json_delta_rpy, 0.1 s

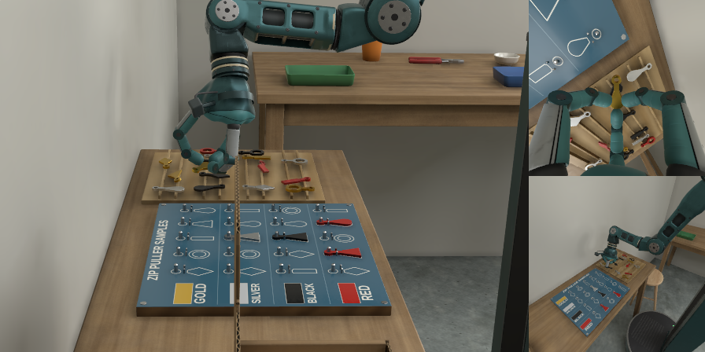R 500 57 856, 27 -7 -96, 45 -87 19, 17, tips 0 -17 137, 14 8 137, -15 9 136. Base. Camera 461 1393 1302, -4 -94 -33, -100 4 2

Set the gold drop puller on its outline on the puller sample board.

{"arm": {"position": {"x": -0.2, "y": 12.7, "z": -1.8}, "rotation": {"roll": 1.8, "pitch": 2.6, "yaw": -8.4}, "grip": 0.01}}
